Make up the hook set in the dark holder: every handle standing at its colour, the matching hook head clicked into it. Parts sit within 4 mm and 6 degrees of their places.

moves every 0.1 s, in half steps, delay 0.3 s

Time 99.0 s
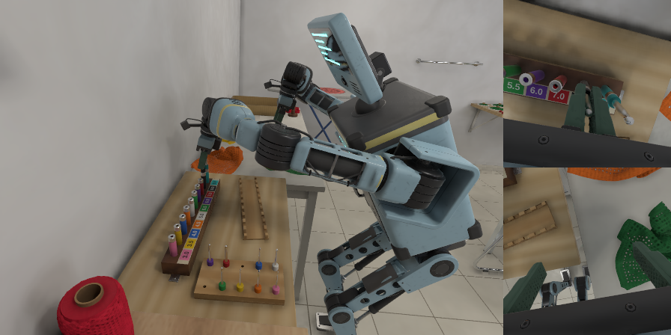C527 R528583526474597502507500600110e566559591 L460607472474597502507500600007e518558407

hold
hold
L499502497
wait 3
L500506500
L500512500498500499514
L500510500
L500504500
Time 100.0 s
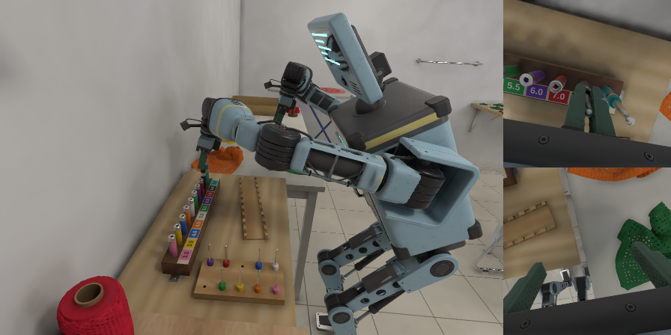C527 R528583526474597502507500600110e566559591 L460607471474597502507500600007e518558407

hold
L506498499
L527484496
L549472487500498500500
L558476448499486502500
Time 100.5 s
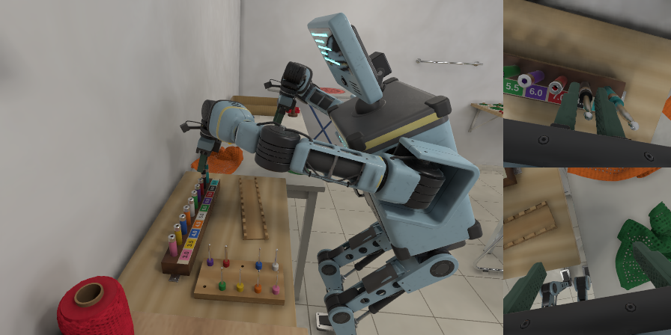C527 R528583526474597502507500600110e566559591 L460609471475597501507500600021e518559407

L554488404500468500500e505472393
L543502377500446500500
L531510369500426500500
L528514370500416500500
L527514372500414500500
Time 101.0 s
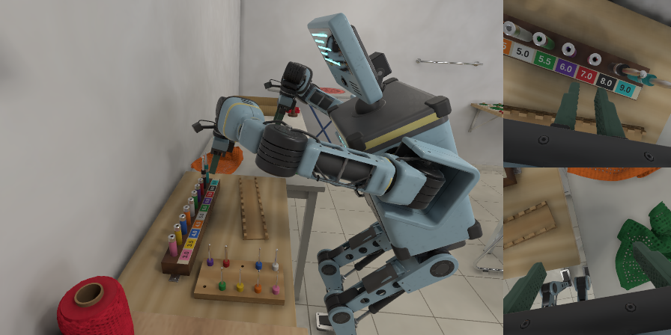C527 R528583526474597502507500600110e566560592 L472604457474597497490500600021e518553391

L528514370500414500500
L528514370500414500500
L529514373500416500500e537504419
L530514374500418500500e542502422
L528514377500432500500
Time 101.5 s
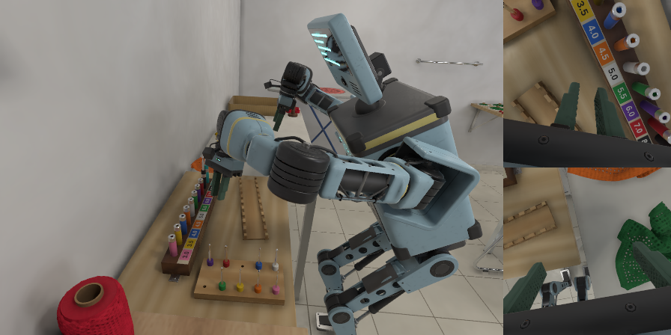C527 R528583526474597502507500600110e566560591 L480607421483597480423500564021e524553365

L526514383498452499500
L521510406498472499500
L515506438
L508504469500498500500
hold
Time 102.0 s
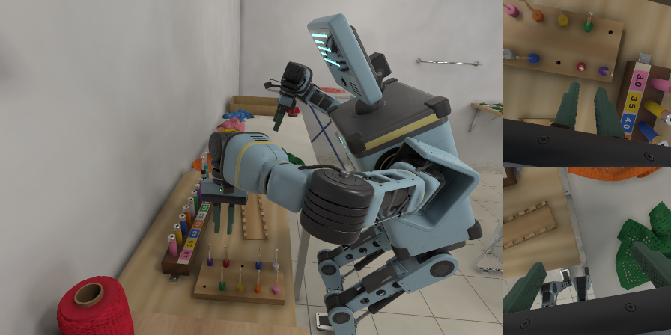C527 R528583526474597502507500600110e566560591 L488611388498597474400500508021e535555344

hold
hold
hold
hold
L498520499
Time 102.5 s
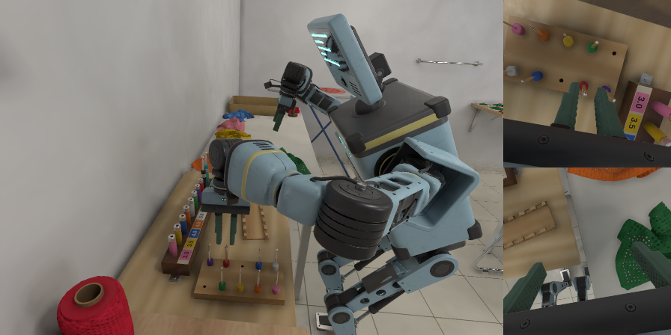C527 R528583526474597502507500600110e566560591 L489612382498597474400500505021e540557338

L498542499
L500556500
L500560500e493518503
L500550500
L500532500
L500518500
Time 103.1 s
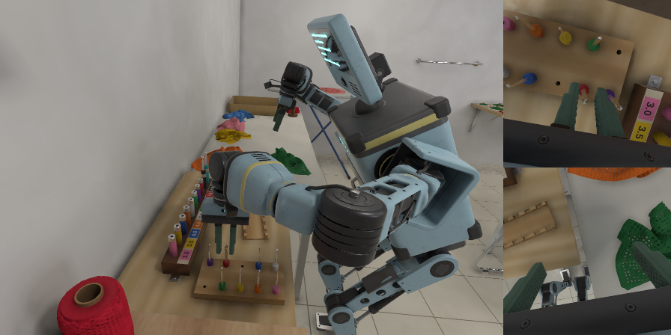C527 R528583526474597502507500600110e566560591 L489621382499597474400500505021e539560338

L500508500500500500479
hold
hold
hold
L500494500
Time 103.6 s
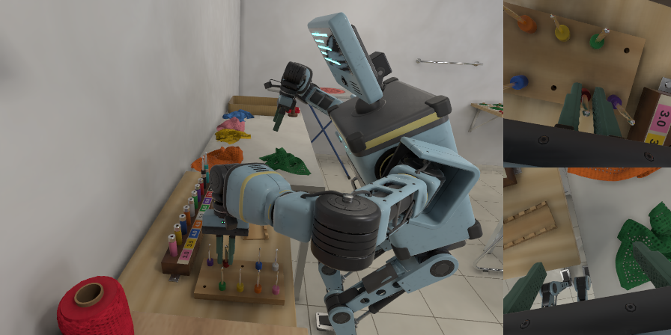C527 R528583526474597502507500600110e566559592 L489628382499597474400500505008e539563338

L500468500
L498436503500504500500
L495406516500516500500
L487392534500530500500e493450522
L472412568500552500500
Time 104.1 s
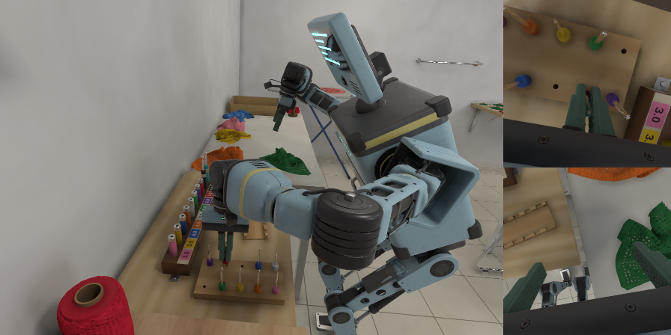C527 R527583526474597502507500600110e566559592 L489623382498597474400500506006e539562338

L458442600498570499500
L451474618498580499500
L450492627500584500500
L450502627500584500500e458494582
L450502627500584500500
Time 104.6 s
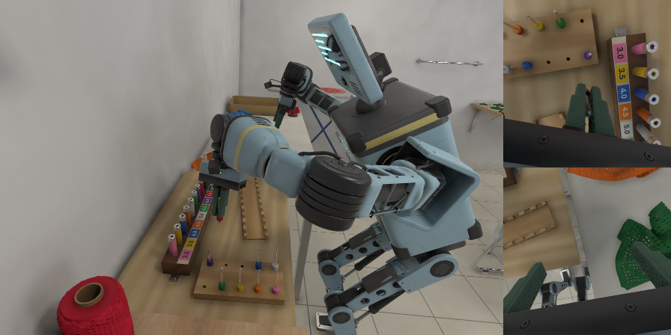C527 R528583526474597502507500600110e566559591 L482601400487596477413500549006e534551347

L451500628503584499500
L451502628503582499500
L453504627502568501500
L455504619502550501500
L463504596500528500500
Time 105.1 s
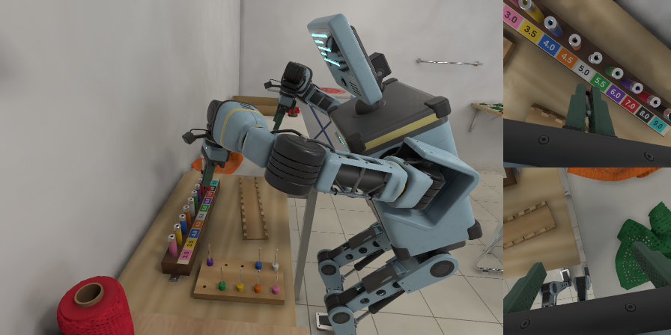C527 R528583526474597502507500600110e566560591 L468601435475597493475500597006e522551370

L474506569499512502500
L487506534
L495504508502500501500
hold
hold
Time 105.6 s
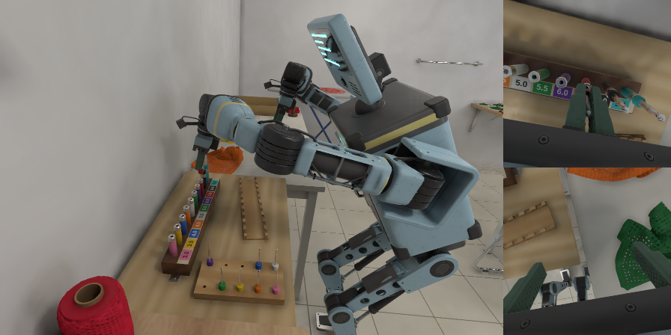C527 R528583526474597502507500600110e566560591 L459602461474597501508501600006e518555396

L500506500
L499514497
L499516497
L499514497
L500514500
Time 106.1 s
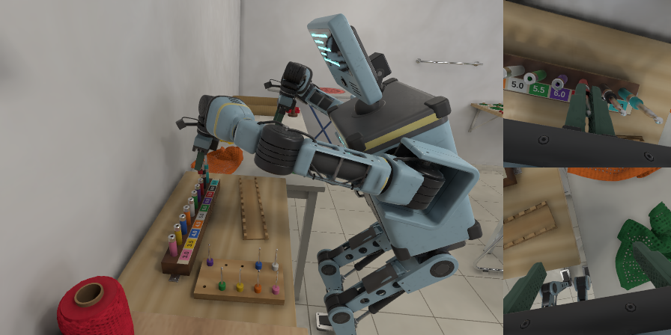C527 R528583526474597502507500600110e566560591 L459603461474597502507500600006e517555397

L500516500
L500524500
L500534500
L500536500
L498538499
